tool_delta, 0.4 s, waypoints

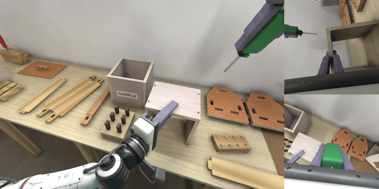R 281 146 346, 0 92 39, 100 0 -1, 42. L 102 340 302, 65 1 76, 0 100 0, 12. Base. Head 0 43. Camera 497, 0 68 73, 100 0 0

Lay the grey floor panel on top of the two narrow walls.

R479513512500494500490 L501507500499500500488 B500500500 E501500
